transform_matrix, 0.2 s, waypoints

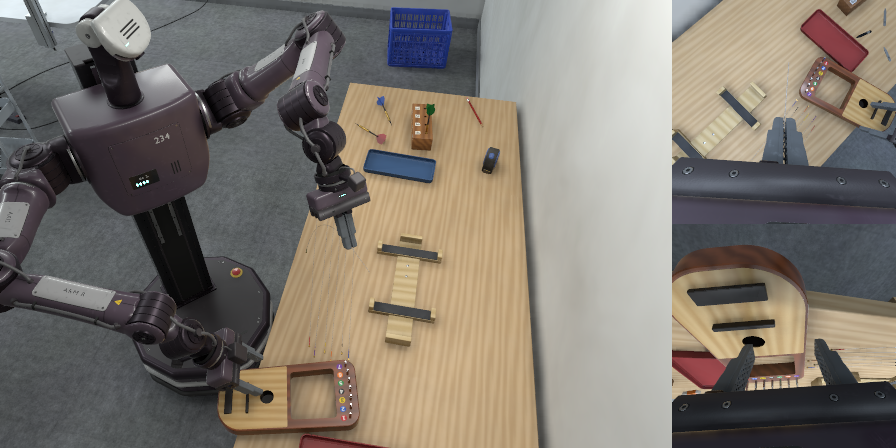R 623 -17 859, 28 49 -82, -87 49 -1, 67. L 593 240 1102, 48 -4 -87, -8 -100 0, 1. Camera 1104 -138 1879, -55 37 -75, 56 83 1
right matrix: -0.397 -0.874 0.280 0.623 -0.721 0.486 0.494 -0.017 -0.568 -0.006 -0.823 0.859; gripper: 0.067
left matrix: 0.871 -0.083 0.484 0.593 -0.072 -0.997 -0.041 0.240 0.486 0.001 -0.874 1.102; gripper: 0.001

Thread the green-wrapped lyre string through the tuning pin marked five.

right matrix: -0.396 -0.874 0.282 0.630 -0.720 0.486 0.495 -0.009 -0.569 -0.007 -0.822 0.845
left matrix: 0.871 -0.084 0.484 0.593 -0.073 -0.997 -0.041 0.240 0.485 0.001 -0.874 1.102; gripper: 0.004
